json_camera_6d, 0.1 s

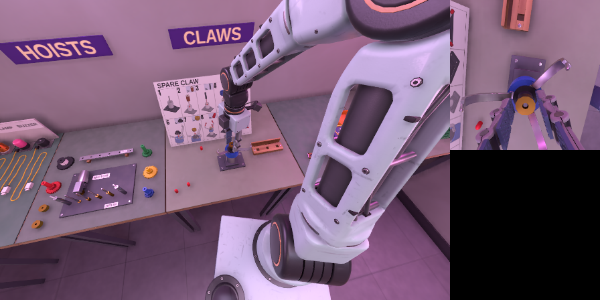R 29 -27 653, 0 56 83, 58 67 -46, 36. Camera 1520, 0 -56 -83
{"arm": {"position": [0.029, -0.027, 0.653], "rotation": [0.815, -0.477, 0.329, 0.579, 0.674, -0.459], "gripper": 0.036}}

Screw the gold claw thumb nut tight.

{"arm": {"position": [0.029, -0.027, 0.653], "rotation": [0.432, -0.743, 0.511, 0.902, 0.357, -0.243], "gripper": 0.036}}
